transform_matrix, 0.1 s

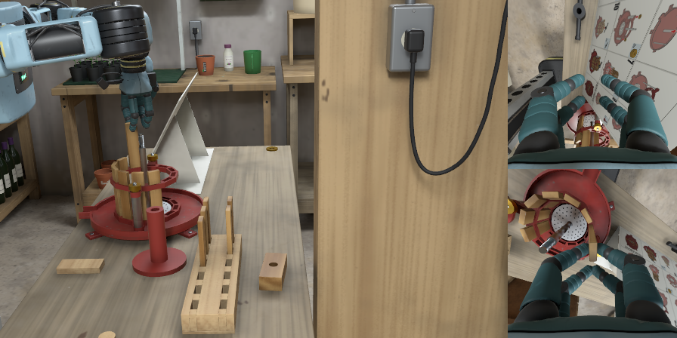R 354 78 229, -1 5 -100, -31 95 5, 4, tips 19 -9 131, 19 11 131, -19 5 130, -19 -5 130. L 362 339 231, 0 0 -100, 100 -1 0, 21, tips 18 19 131, 19 -18 131, -19 -19 131, -19 19 131. Base. Camera 387 -1365 596, 16 93 -33, 98 -18 -3
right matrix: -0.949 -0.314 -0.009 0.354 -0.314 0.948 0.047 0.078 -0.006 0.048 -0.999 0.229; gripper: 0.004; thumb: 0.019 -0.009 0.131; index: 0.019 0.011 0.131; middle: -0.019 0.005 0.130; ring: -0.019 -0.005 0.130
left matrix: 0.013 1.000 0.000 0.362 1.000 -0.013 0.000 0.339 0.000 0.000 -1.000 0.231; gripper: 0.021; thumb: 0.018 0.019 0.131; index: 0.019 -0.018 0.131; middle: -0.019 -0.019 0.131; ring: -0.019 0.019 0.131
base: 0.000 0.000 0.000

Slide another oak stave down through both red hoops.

right matrix: -0.949 -0.314 -0.009 0.353 -0.314 0.948 0.047 0.080 -0.006 0.048 -0.999 0.208; gripper: 0.000; thumb: 0.019 0.004 0.125; index: 0.019 -0.013 0.118; middle: -0.019 -0.013 0.120; ring: -0.019 0.012 0.120
left matrix: 0.013 1.000 0.000 0.362 1.000 -0.013 0.001 0.339 0.001 0.000 -1.000 0.230; gripper: 0.022; index: 0.019 -0.019 0.131; ring: -0.019 0.020 0.131
